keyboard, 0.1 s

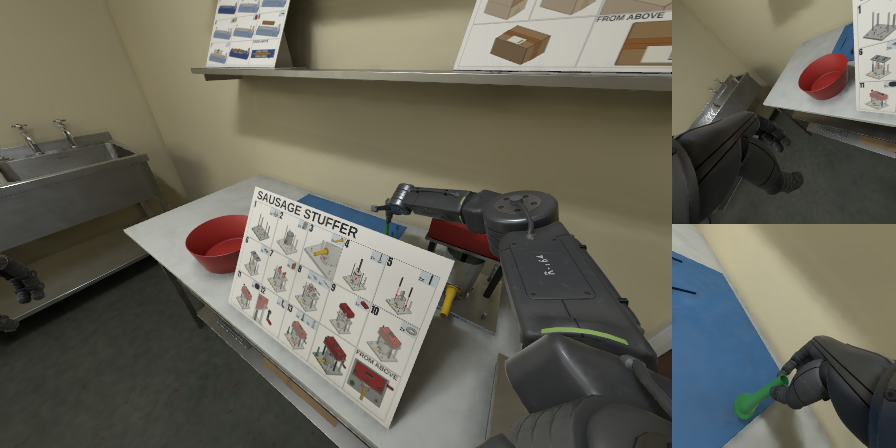R 188 459 692, 2 98 20, 8 -21 98, 4, tips 13 28 104, 13 51 105, 5 37 54, -8 35 48, -18 35 44. L -431 274 192, 0 100 -1, 43 -1 -90, 36, tips 13 -15 104, 20 -64 106, 5 -64 105, -8 -34 55, -18 -33 50. Base. Head -25 35. Camera 596, 0 57 82, 100 0 0

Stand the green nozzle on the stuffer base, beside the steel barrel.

R> a6 r10 s9 x4
